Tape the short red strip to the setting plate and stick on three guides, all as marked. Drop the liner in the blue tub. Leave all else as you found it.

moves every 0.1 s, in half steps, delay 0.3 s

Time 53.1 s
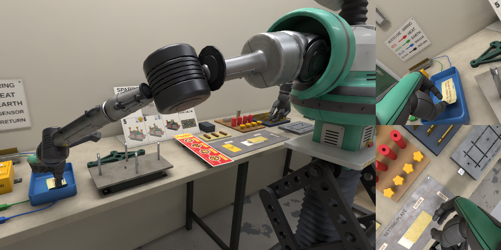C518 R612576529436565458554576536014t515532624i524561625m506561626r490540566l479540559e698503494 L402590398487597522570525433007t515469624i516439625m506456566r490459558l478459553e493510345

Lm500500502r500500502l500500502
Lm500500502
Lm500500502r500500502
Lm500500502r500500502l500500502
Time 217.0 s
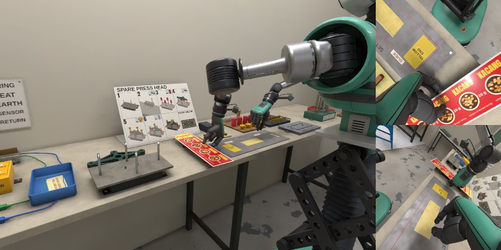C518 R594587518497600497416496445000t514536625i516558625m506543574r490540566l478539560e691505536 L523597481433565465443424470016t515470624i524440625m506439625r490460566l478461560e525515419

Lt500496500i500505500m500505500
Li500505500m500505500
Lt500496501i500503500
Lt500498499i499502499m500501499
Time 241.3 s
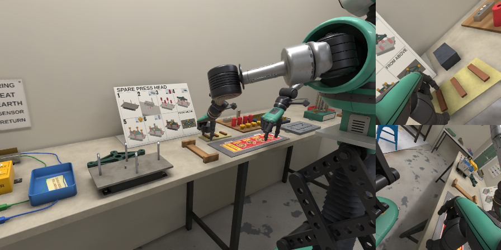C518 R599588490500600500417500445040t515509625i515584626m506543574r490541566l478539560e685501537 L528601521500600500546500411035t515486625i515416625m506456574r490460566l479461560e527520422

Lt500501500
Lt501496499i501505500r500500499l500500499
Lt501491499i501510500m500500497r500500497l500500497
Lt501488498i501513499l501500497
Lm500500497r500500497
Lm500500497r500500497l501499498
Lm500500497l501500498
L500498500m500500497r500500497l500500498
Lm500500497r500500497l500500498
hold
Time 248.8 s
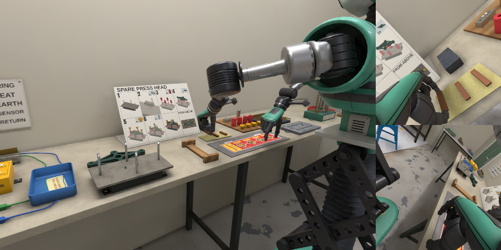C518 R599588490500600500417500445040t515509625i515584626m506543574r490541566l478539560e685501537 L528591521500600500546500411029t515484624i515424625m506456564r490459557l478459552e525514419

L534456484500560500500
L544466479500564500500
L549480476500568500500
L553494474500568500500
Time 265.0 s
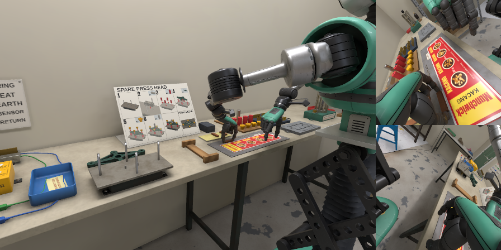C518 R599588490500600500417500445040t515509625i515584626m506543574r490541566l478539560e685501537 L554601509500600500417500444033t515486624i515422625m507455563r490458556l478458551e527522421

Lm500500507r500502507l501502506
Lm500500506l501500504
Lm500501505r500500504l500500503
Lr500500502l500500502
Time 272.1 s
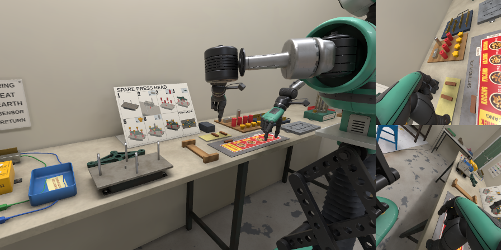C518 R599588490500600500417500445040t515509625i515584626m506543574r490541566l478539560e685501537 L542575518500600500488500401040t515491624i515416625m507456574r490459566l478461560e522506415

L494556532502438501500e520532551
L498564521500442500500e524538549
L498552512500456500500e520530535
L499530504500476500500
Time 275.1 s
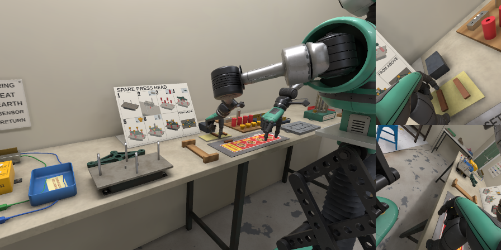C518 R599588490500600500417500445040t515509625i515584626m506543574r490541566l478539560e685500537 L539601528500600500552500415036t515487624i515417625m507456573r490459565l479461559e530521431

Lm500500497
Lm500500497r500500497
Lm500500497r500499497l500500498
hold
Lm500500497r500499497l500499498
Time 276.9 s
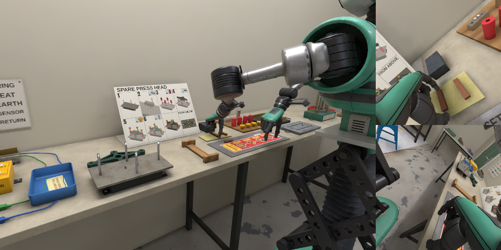C518 R599588490500600500417500445040t515509625i515584626m506543574r490541566l478539560e685500537 L539601528500600500552500415036t515487625i515417625m507455563r490458556l478459551e530521431

Lm500500504r500500502l500500502
Lr500500502
hold
Lr500500502l500500501
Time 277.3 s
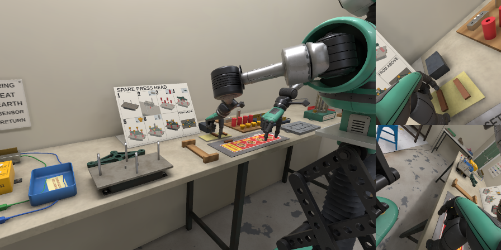C518 R599588490500600500417500445040t515509625i515584626m506543574r490541566l478539560e685500537 L539601528500600500552500415039t515490625i515417625m507456574r490460564l478461558e530521431

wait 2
Lt500496500i500505500l501500501
hold
Li500505500
Lt500496500i500499500
hold
Lt500496500
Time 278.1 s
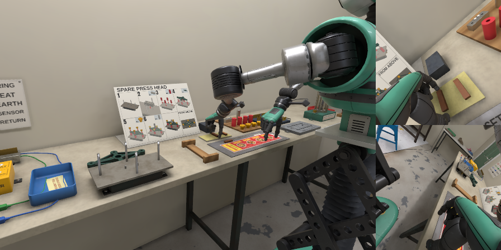C518 R599588490500600500417500445040t515509625i515584626m506543574r490541566l478539560e685500537 L539601528500600500552500415034t515487625i515420625m507456574r490460566l479461560e530521431

Lt500496500
Lt501495500
hold
Lt500495500
Lt500495500
hold
Lt500495500
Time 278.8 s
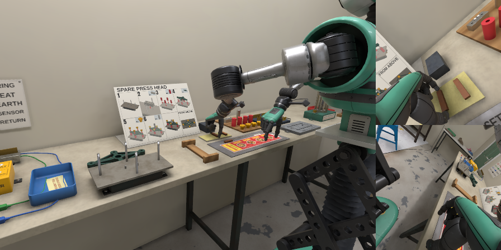C518 R599588490500600500417500445040t515509625i515584626m506543574r490541566l478539560e685500537 L540601528500600500552500415032t515484625i515419625m507456574r490460566l479461560e530521431

Lt500494499
hold
hold
Li500505500m500500499r500500499
Lt501493499i501510499m500500497r500500497l500500498
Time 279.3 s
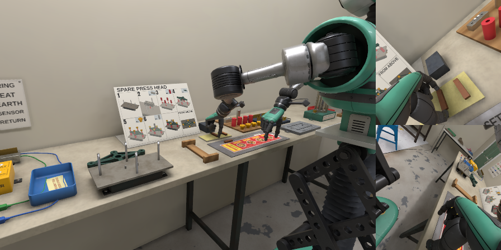C518 R599588490500600500417500445040t515509625i515584626m506543574r490541566l478539560e685500537 L539601528500600500552500415029t515481625i515418625m507456574r490460566l479461560e530521431

Lt501488498i501514499
Lm500500497r500500497l500500497
Lt501487498m500500497r500500497l501500497
Lm500500497r500500497
Lm500500497r500500497l501499498
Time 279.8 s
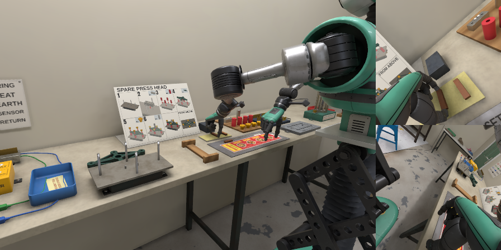C518 R599588490500600500417500445040t515509625i515584626m506543574r490541566l478539560e685500537 L539601528500600500552500415027t515480624i515420625m507456572r490460564l479461558e530521431

Lm500500497r500500497l500500498
hold
R502496501 L500498500m500500497r500499497l500500498
R508474506 L500486500
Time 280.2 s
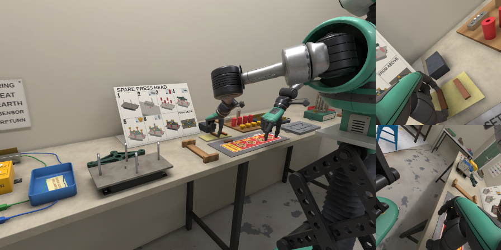C518 R599588490500600500417500445040t515509625i515584626m506543574r490541566l478539560e685500537 L539601528500600500552500415027t515480625i515420626m507456567r490460560l479460554e530521431

R518450513 L500468500m500500497l500499498
R536438523 L500446500e488472492
R552444531 L503432500502504501500m500499498r499499499e485464490
R566460540 L514432502500520500500
R573476546 L529438503499540502500r499499499l500499499
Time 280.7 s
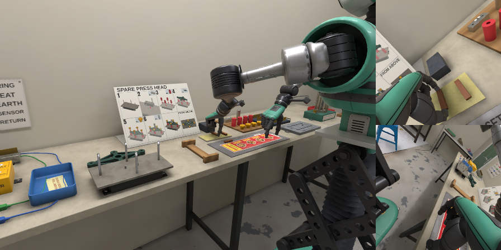C518 R601582492500600500417500445040t515509625i515584626m506543574r490541566l478539560e692496537 L539597528500600500552500415027t515480625i515420626m507456564r491459557l479460552e529518430

R578496550 L550444509499556502500
R578512550e588510467 L571450513500562500500
R572534545 L595462518498564499500r500499499
R560546540 L614474520498568499500
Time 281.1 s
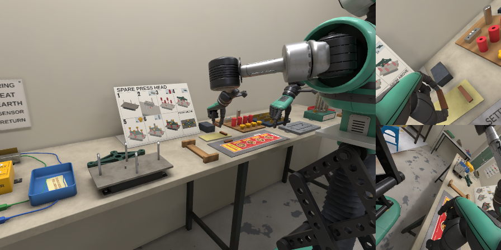C518 R614575500499600500416499445040t515509625i515584626m506543574r490541566l478539560e712496532 L543584528499600500536500407028t515480625i515420626m507455563r490458556l478459551e526512427

R544560529 L625490522498570499500e521492552
R529560519e512530492 L630504523500570500500e529498561
R515542510 L627522523500570500500
L620538523500570500500
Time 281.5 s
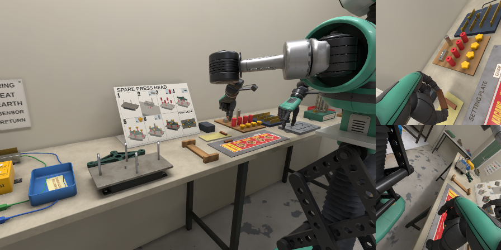C518 R627580508499600500417499445040t515509625i515584626m506543574r490541566l478539560e722498528 L560577531499600500497500400028t515480625i515420626m507455563r490458556l478458551e528509431

L605552518500568500500
L588564514500564500500
R498500499 L562574510500560500500
L542574506500552500500
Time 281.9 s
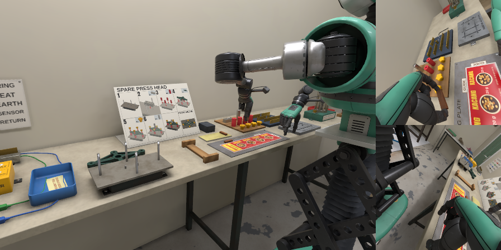C518 R630589511500600500417500445040t515509625i515584626m506543574r490541566l478539560e724502527 L585581536499600500451500413028t515480625i515420626m507455563r490458556l478458551e535511444

L520550504500534500500
hold
hold
hold
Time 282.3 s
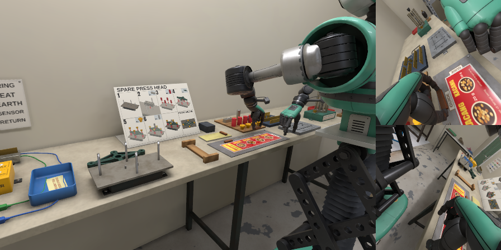C518 R630589511500600500417500445040t515509625i515584626m506543574r490541566l478539560e724502527 L599596539500600499418499443028t515480625i515420626m507455563r490458556l478458551e549524454

hold
L500510497501496498500
L500520497501494498500
L498524496
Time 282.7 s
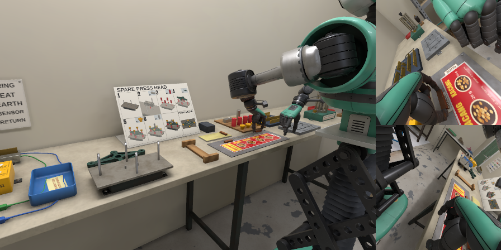C518 R630589511500600500417500445040t515509625i515584626m506543574r490541566l478539560e724502527 L600597539499600500416499445028t515480625i515420626m507455563r490458556l478458551e549525454

L498516499
hold
L500502500
L500500500
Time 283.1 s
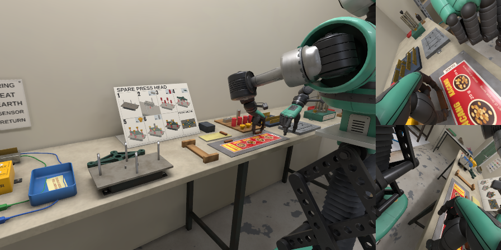C518 R630589511500600500417500445040t515509625i515584626m506543574r490541566l478539560e724502527 L599600538500600500418500443028t515480625i515420626m507455563r490458556l478458551e549526453

L500500500
hold
Lt500494499i500506499
Lt500501500i500501500
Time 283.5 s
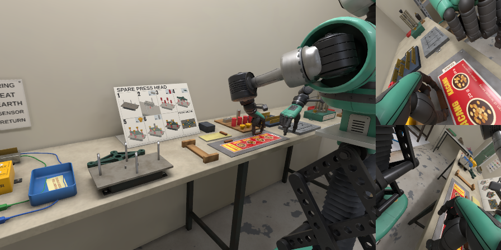C518 R630589511500600500417500445040t515509625i515584626m506543574r490541566l478539560e724502527 L599601538500600500418500443028t515480625i515420626m507455563r490457556l478458551e549527453

Li500499500
Lt500502500i500498500
Lt500502500i500498500
Lt500503500i500497500
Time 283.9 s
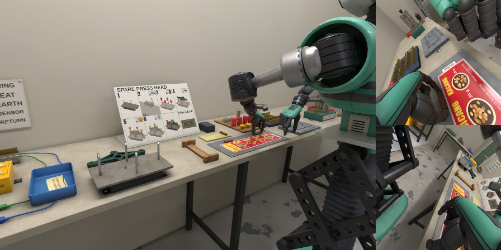C518 R630589511500600500417500445040t515509625i515584626m506543574r490541566l478539560e724502527 L599601538500600500418500443029t515481625i515419625m507455563r490458556l478458551e550527453

Lt500510500i500494500m500501504r500500503l500501503
Li500496500m500501506r500501503
Li500499500r500502507l501502506
Lm500500506r500500504l500501504
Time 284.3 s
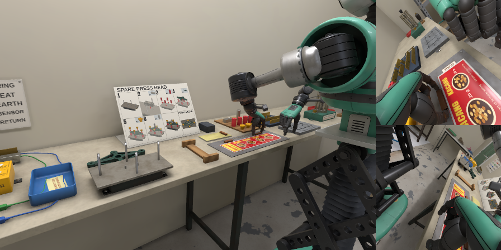C518 R630589511500600500417500445040t515509625i515584626m506543574r490541566l478539560e724502527 L599601538500600500418500443033t515484625i515416626m507455563r490458556l478458551e550527453

Lm500500506r500501503l500500503
Lr500500502l500500502
Lr500500502
Lr500500502
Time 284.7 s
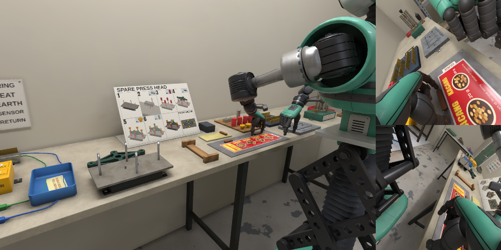C518 R630589511500600500417500445040t515509625i515584626m506543574r490541566l478539560e724502527 L599601538500600500418500443042t515492625i515414626m507456569r490459562l478460556e550527453

Lr500500502l501500501
L500496500
L500484500r500500502
L498470499r500501501l500501501e487478500
L486470491
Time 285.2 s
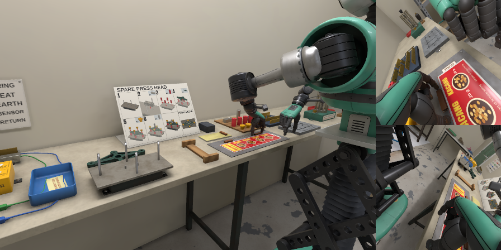C518 R630589511500600500417500445040t515509625i515584626m506543574r490541566l478539560e724502527 L599601538500600500418500443043t515493625i515414626m507456574r490459565l478460558e549527453

L473480482
L465492473
L462500473
L473508480
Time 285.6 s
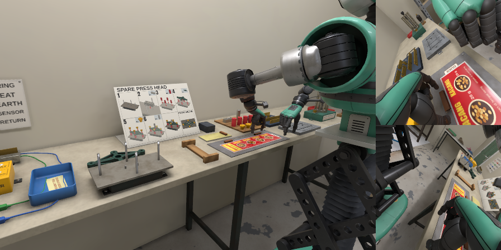C518 R630589511500600500417500445040t515509625i515584626m506543574r490541566l478539560e724502527 L599597538500600500418500443043t515493625i515414626m507456574r490460566l478461559e547524453

L486512491
L500510497
hold
hold
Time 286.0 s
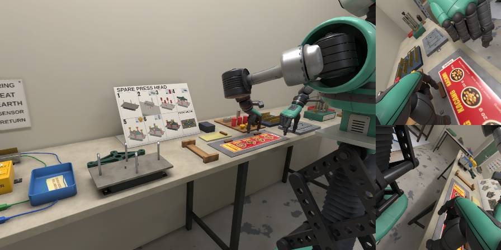C518 R630589510500600500417500445040t515509625i515584626m506543574r490541566l478539560e724502527 L592597533500600500418500443043t515493625i515414626m507456574r490460566l478461560e542524447

hold
L498502499
L499504502
L499506502
L500506500
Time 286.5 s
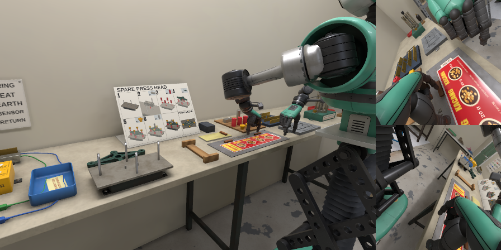C518 R630589511500600500417500445040t515509625i515584626m506543574r490541566l478539560e724502527 L592598533500600500418500443043t515493625i515414626m507456574r490460566l478461560e542524447

L501506498
L501506498
L500508500
L500510500
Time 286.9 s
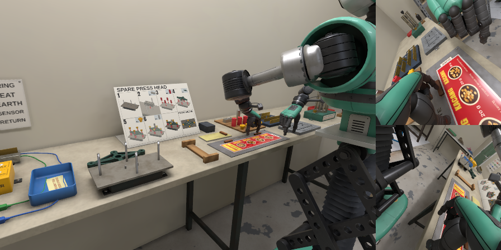C518 R630589511500600500417500445040t515509625i515584626m506543574r490541566l478539560e724502527 L592599533500600500418500443042t515493625i515414625m507456574r490460566l478461560e543525447

hold
L500512497
hold
hold
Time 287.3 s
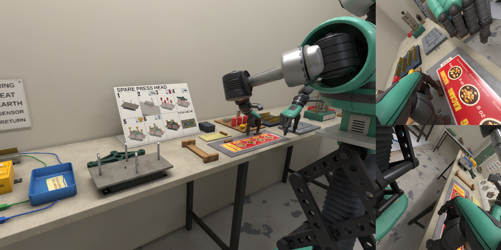C518 R630589510500600500417500445040t515509625i515584626m506543574r490541566l478539560e724502527 L592599533501600501418501443042t515493625i515415625m507456574r490460566l478461560e543526447

hold
L498508499i500499500
L498504499
hold
L500502500
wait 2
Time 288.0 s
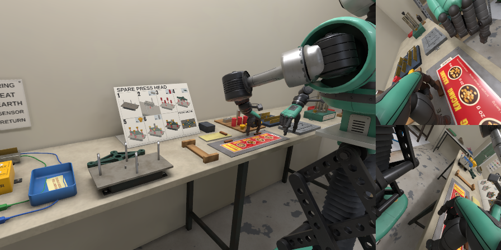C518 R630589510500600500417500445040t515509625i515584626m506543574r490541566l478539560e724502527 L592599533501600501418502443042t515493625i515414625m507456574r490460566l478461560e543526447

L501500498
L500498500
L500492500
L500486500
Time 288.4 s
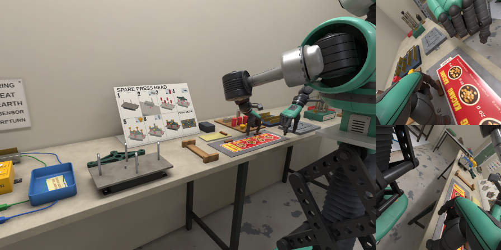C518 R630589510500600500417500445040t515509625i515584626m506543574r490541566l478539560e724502527 L592599533500600501418501443042t515493625i515414625m507456574r490460566l478461560e543525447

hold
L498494499
hold
hold
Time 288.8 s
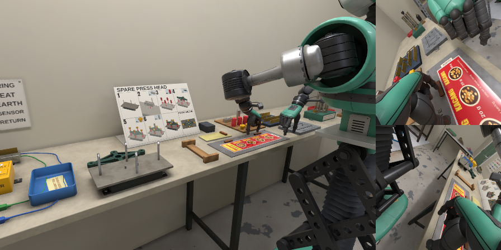C518 R630589511500600500417500445040t515509625i515584626m506543574r490541566l478539560e724502527 L592598533500600500418500443043t515493625i515414625m507456574r490460566l478461560e542525447

hold
L500464500e489476501
L501430498
L503416487
L507428470
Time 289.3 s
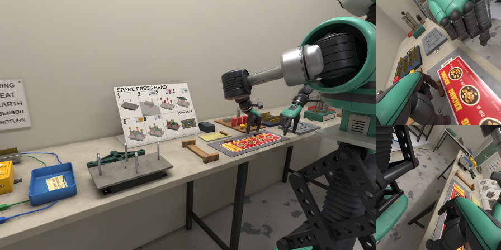C518 R630589511500600500417500445040t515509625i515584626m506543574r490541566l478539560e724502527 L592597533500600500418500443043t515493625i515414625m507456574r490460566l478461560e542524447

L510440451
L515448436
L517462420e463468451
R498496499500504500500 L520474412
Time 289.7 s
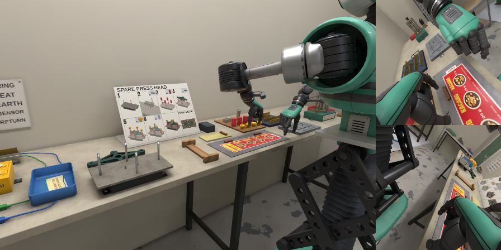C518 R630589511500600500417500445040t515509625i515584626m506543574r490541566l478539560e724502527 L592583530500600501418500443043t515493625i515414625m507456574r490460566l478461560e537517445

R486478504500520500500 L521486407
R468458510500538500500 L523498404
R441446521500552500500 L522510406
R417450527500558500500 L521520407
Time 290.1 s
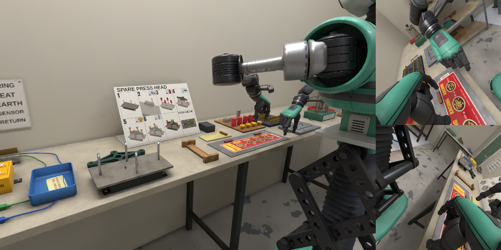C518 R630588511500600500415500447040t515509625i515584626m506543574r490541566l478539560e724502527 L596574513500600501418501443043t515493625i515414625m507456574r490460566l478461560e528510432

R395458532500560500500 L519534416e488508453
R381470536500560500500 L515544426e491510461
R371480541502558501500 L512556445
R367488542502558501500 L509558461
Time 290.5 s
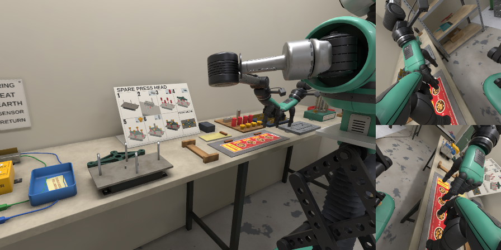C518 R620580514500600500403500474040t515509625i515584626m506543574r490541566l478539560e720499529 L600576497500600501418500443043t515493625i515414625m507456574r490460566l478461560e525511423

R366496544502558501500 L505540478
R366506544500558500500e360524505 L502516491
R369518541502558501500e363528492
R373528539502558501500e365534477
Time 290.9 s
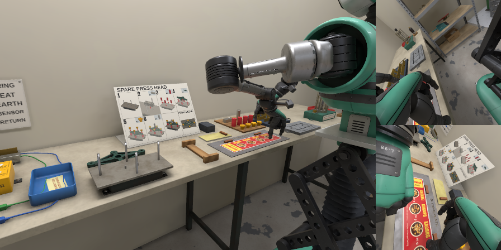C518 R592575523500600500402500519040t515509625i515584626m506543574r490541566l478539560e692501537 L603587484500600500418500443043t515493625i515414625m507456574r490460566l478461560e524515416

R387540535502560501500e371542464
R403548531502560501500e380544453
R428558523502558501500e398546448
R453558515502552501500e418544449
